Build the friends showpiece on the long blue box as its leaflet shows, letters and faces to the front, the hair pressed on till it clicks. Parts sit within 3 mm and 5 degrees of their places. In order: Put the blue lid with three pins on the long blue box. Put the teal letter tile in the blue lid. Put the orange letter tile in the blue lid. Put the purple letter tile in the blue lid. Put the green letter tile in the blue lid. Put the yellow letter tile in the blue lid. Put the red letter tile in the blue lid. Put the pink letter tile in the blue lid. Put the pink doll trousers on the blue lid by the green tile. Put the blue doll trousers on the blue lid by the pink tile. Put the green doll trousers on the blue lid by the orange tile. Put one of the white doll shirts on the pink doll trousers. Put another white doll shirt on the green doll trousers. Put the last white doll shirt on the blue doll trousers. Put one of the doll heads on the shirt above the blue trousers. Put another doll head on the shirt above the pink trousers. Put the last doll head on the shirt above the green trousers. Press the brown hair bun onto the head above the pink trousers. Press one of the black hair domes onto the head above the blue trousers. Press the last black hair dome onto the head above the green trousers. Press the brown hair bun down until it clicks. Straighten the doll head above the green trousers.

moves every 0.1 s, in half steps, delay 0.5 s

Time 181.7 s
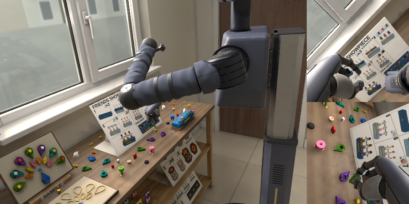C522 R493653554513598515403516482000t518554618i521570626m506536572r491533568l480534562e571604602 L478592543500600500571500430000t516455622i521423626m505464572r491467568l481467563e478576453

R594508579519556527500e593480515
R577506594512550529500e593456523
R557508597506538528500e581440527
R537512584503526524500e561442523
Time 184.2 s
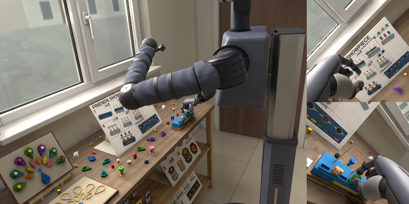C522 R539662593490596525425476562000t518554618i521570626m506536572r491533568l480534562e619589614 L478592543500600500571500430000t516455622i521423626m505464572r491467568l481467563e478576453

R506508500499498520500
R502504500
hold
hold
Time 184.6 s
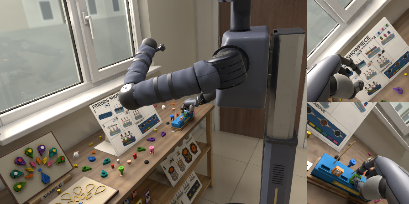C522 R539664593480595524427469561000t518554618i521570626m506536572r491533568l480534562e621589614 L478592543500600500571500430000t516455622i521423626m505464572r491467568l481467563e478576453

hold
Rt499496502i500504500
Rt498493504i500509500
Rt498490505
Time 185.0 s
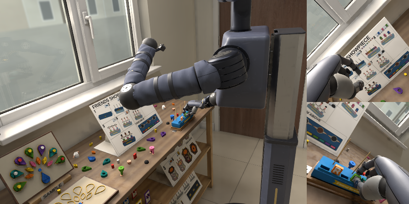C522 R540666593465591523432459561000t518554617i521571626m506536572r491533568l480534562e624589613 L478592543500600500571500430000t516455622i521423626m505464572r491467568l481467563e478576453

Rt498493503i500507500
Rt499498501i500500499
Ri500498500
Rt500501500i500497500
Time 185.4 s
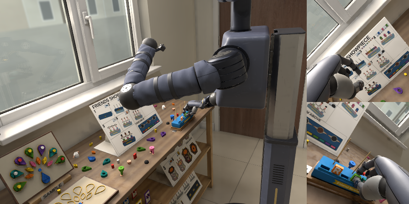C522 R540666593465591523432459561000t518554617i521571626m506536572r491533568l480534562e624589613 L478592543500600500571500430000t516455622i521423626m505464572r491467568l481467563e478576453

Rt500499500
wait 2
R502478498
R504458496
R503448488498500498500
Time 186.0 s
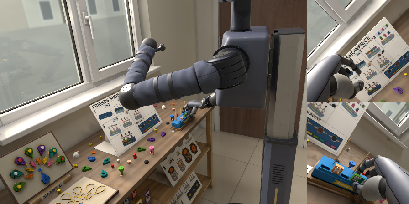C522 R540666593465591523432459561000t516546622i521577626m506536572r491533568l480534562e624589613 L478592543500600500571500430000t516455622i521423626m505464572r491467568l481467563e478576453

R493450482498500494500
R461456484497502488500
R430462496495502482500e456524504
R417454519491504475500e445512511
R418436537486504471500e445492517
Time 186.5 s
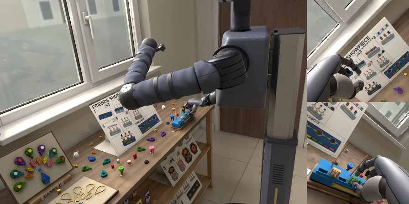C522 R540661592465591523432459561000t516545622i521577626m506536572r491533568l480534562e624586614 L478592543500600500571500430000t516455622i521423626m505464572r491467568l481467563e478576453

R434420536480504471500e451476521
R453412523475502473500
R472424504477500479500
R484444491483498487500
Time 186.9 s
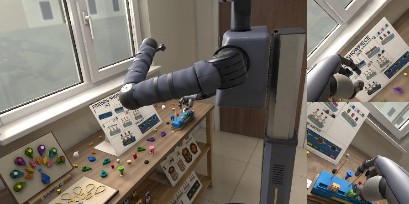C522 R533652590473594521430466563000t516545622i521577626m506536572r491533568l480534562e620587615 L478592543500600500571500430000t516455622i521423626m505464572r491467568l481467563e478576453

R493472490490498493500
hold
R500500500
hold
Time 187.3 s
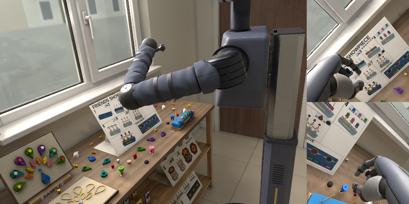C522 R519636596494599509427490567000t516545622i521577626m506536572r491533568l480534562e609583619 L478593543500600500571500430000t516455622i521423626m505464572r491467568l481467563e478576453

hold
hold
B500500496
B500500486
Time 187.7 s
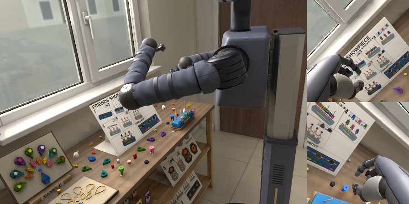C522 R517629594500600500426500567000t516545622i521577626m506536572r491533568l480534562e606582619 L478592543500600500571500430000t516455622i521423626m505464572r491467568l481467563e478576453

B500500472
R504500502 B500500457
L504500504 B500500445
B500500435
B500500429
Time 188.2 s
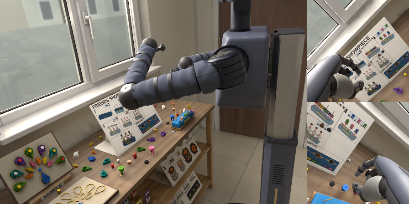C522 R518629595500600500426500568000t516545622i521577626m506536572r491533568l480534562e606582619 L479592544500600500571500429000t516455622i521423626m505464572r491467568l481467563e477576454

L502498500 B500500426
B500500427
B500500431
B500500437
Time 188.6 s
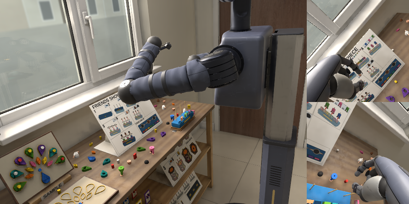C522 R534629604500600500436500577000t516545622i521577626m506536572r491533568l480534562e622582617 L488593559500600500561500420000t516455622i521423626m505464572r491467568l481467563e475576467

B500500446
L498500498 B500500458
B500500472
L496500498 B500500487
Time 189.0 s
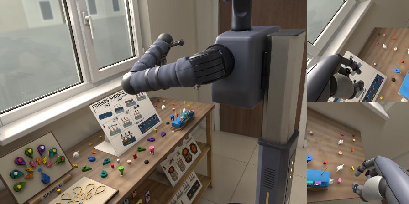C522 R562629614500600500454500589000t516545622i521577626m506536572r491533568l480534562e650581608 L507592580500600500542500409000t516455622i521423626m505464572r491467568l481467563e475576493

R496500498 L494500498
hold
hold
hold
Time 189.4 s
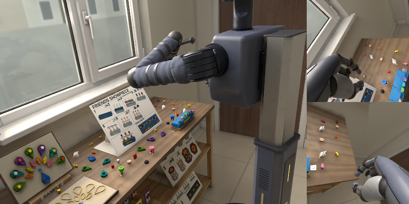C522 R582629618500600500468500595000t516545622i521577626m506536572r491533568l480534562e670581597 L523592592500600500528500404000t516455622i521423626m505464572r491467568l481467563e478576513

L502500500
hold
R498498500
hold
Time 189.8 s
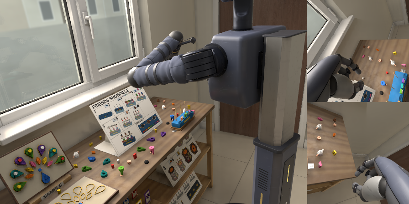C522 R583629617500600500469500595000t516545622i521577626m506536572r491533568l480534562e673582595 L524592592500600500527500404000t516455622i521423626m505464572r491467568l481467563e478576515

hold
R487514511504506500500 L501522484497510510500
R473532525508512502500 L502548466497520520500
R456550540512516503500 L495574450496532528500
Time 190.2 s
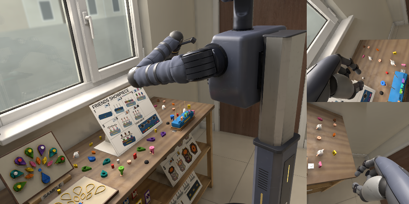C522 R583629617500600500469500595000t516545622i521577626m506536572r491533568l480534562e672582595 L524592592500600500527500404000t516455622i521423626m505464572r491467568l481467563e478576515

R443560551516520503500 L490588435496542532500
R437566555518524503500 L482592423498550528500
R437568555520526503500 L477588417501554520500
R437568555520526503500e410556495 L467584414501558514500e445514369
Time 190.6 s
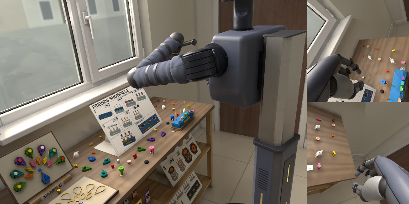C522 R581631619500600502472498596000t516545622i521577626m506536572r491533568l480534562e671583595 L524596590495600499522500402000t516455622i521423626m505464572r491467568l481467563e478577514

R437568557520524501500e406548493 L457578413502562508500e448498353
R437566557520524501500e400544490 L451574413500564500500e457480345
R441564551518522499500e403536487 L447570413496564496500
R456548540516516499500 L444560423492560494500
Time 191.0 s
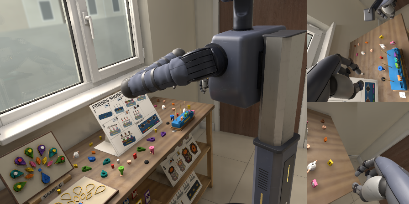C522 R569644630499599513487487598000t516545622i521577626m506536572r491533568l480534562e657597596 L521614576474597503490501401000t516455622i521423626m505464572r491467568l481467563e471583502

R470532526512512501500 L446550433492554492500e486446419
R483520517506508500500 L445544439490548491500e493458442
L443544443490546493500
R500502502502500500500 L441544443488548493500
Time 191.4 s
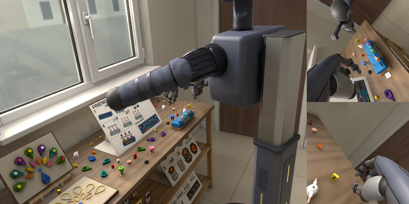C522 R556658643502597526505474596000t516545622i521577626m506536572r491533568l480534562e637608594 L512631558474595516446499416000t517455622i521423626m505464572r491467568l481467563e461584472

L431548438486554493500
L421550436484558491500
L413550437484558491500
L407548443484558491500
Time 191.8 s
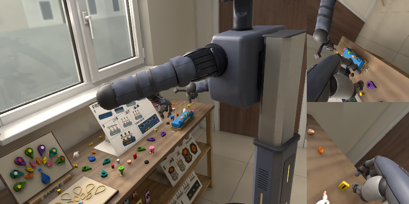C522 R550665648505595532512468594000t516545622i521577626m506536572r491533568l480534562e623612592 L501642543485597518418498443000t517455622i521423626m505464572r491467568l481467563e458574452

L401546446484556491500
L400542452484552491500e501518562
L416532463486542493500e501514562
L435522476490532497500e501512556
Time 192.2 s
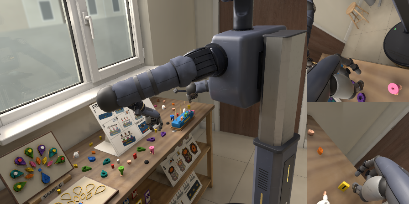C522 R550665648504594532512467594000t516545622i521577626m506536572r491533568l480534562e623612592 L486652529497599513402500479000t517455622i521423626m505464572r491467568l481467563e459575448

L463512488492520500500e504508534
hold
hold
L500500500500500502500
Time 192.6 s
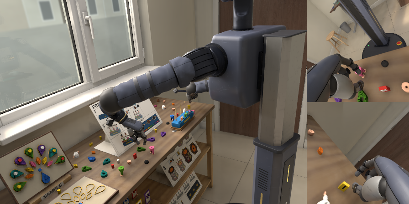C522 R550665648504594532512467594000t516545622i521577626m506536572r491533568l480534562e623612592 L466662517507600502402507517000t517455622i521423626m505464572r491467568l481467563e459579456

hold
R496518502500494500500
R492538504500486500500
R494546502500488500500
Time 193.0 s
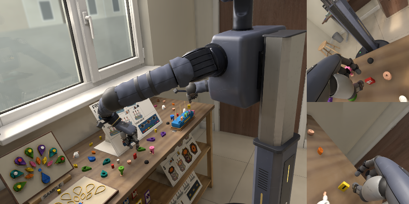C522 R550665648504595532512467594000t516545622i521577626m506536572r491533568l480534562e623612592 L460664514509600498404509528000t517455622i521423626m505464572r491467568l481467563e459581464

R496542500
R498528500500498502500
hold
hold
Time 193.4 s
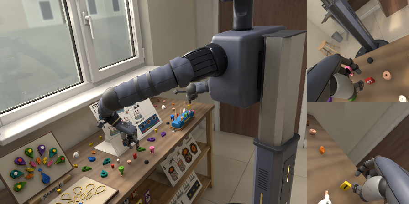C522 R550667648504595532509467594000t516545622i521577626m506536572r491533568l480534562e623612591 L460664514508600498404509528000t517455622i521423626m505464572r491467568l481467563e459581464

hold
Rt502508497i501496500
Ri501492500
Ri500492500
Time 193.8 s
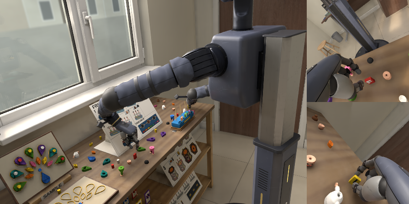C522 R549675649502595532505468594000t516545622i521577626m506536572r491533568l480534562e622614589 L460664514508600498404509528000t517455622i521423626m505464572r491467568l481467563e459581464

hold
Rt500503499i499496499
Rt500504498i499495499
Rt501506497i500494498
Rt502508496i500493498
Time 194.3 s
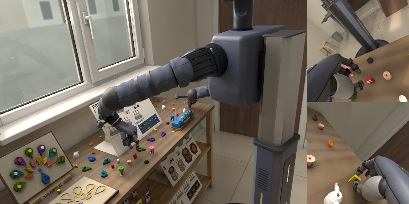C522 R549675649501595532505468594000t517550620i521573626m506536572r491533568l480534562e622614589 L460664514508600498404509528000t517455622i521423626m505464572r491467568l481467563e459581464

Rt502509496
Rt502509496i500492498
hold
hold
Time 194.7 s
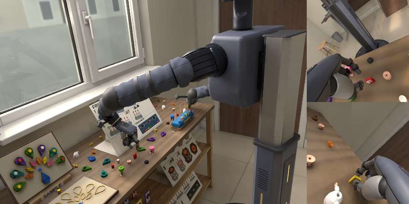C522 R549675649501595532505468594000t517551620i521570626m506536572r491533568l480534562e622614589 L460664514508600498404509528000t517455622i521423626m505464572r491467568l481467563e459581464

R500482496500498500500
R501462488500496500500
R504448464498486502500e547486515
R508442434496474506500e569482514
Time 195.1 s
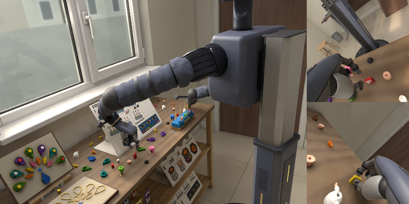C522 R549675649501595532505468594000t518552619i521570625m506536572r491533568l480534562e622614589 L460664514508600498404509528000t517455622i521423626m505464572r491467568l481467563e459581464

R509442410494464506500e584478511
R510444396492458506500e582476507
R506452388490454503500e574476506
R498458384488452501500e560474505
